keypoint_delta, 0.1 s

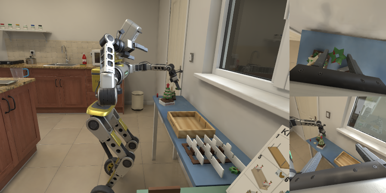R -34 41 1020, 75 29 59, 66 -42 -63, 110. L 330 362 1566, 43 90 0, -1 0 -100, 58. Base. Camera 1276, 1 28 96, 100 -3 0

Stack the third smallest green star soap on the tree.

L496491500510499527488499506 B500500500
